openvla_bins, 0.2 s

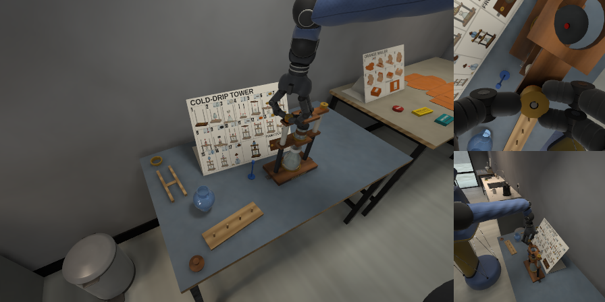R 227 -121 785, 1 73 68, 82 39 -42, 17, tips 0 -19 157, 15 22 160, -15 20 158. Base. Head -10 43. Camera 775, 0 -73 -69

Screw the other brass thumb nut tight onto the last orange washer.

129 128 129 128 179 176 2 128 130 127 128 126 127 128 127 127 128 128 128 128 128
